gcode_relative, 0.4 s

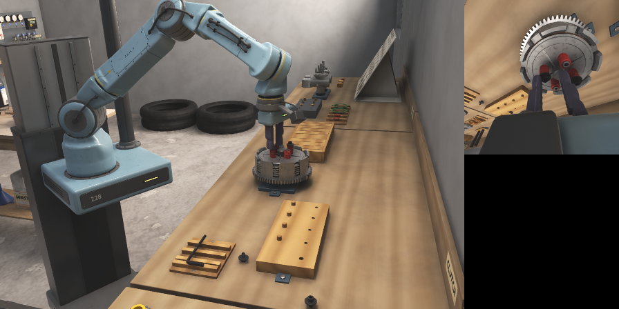R 592 261 110, 0 0 -100, -14 99 0, 26. Base. Camera 1305 -438 460, -73 59 -35, 64 77 -5

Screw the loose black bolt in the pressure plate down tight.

G91 G1 X7.2 Y1.1 Z0.3 A-0.1 B0.0 C49.2 S26.4
